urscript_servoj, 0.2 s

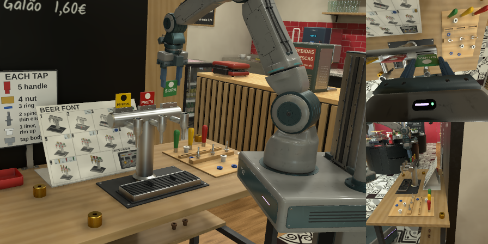R joints 42 24 -17 93 3 57 0, 357 -456 372, 1 -16 -99, -86 -51 7, 59. Torso joints 565. Base. Camera 531 971 581, -15 -96 -24, -99 14 6
servoj([0.7341, 0.4141, -0.3010, 1.6211, 0.0511, 0.9870, 0.0044])
rq_move(118)
set_torso([0.565])
set_base([0.000, 0.000, 0.0000])

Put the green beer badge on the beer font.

servoj([0.7285, 0.4256, -0.2973, 1.6478, 0.0546, 0.9505, 0.0111])
rq_move(142)
set_base([0.000, 0.000, -0.0004])
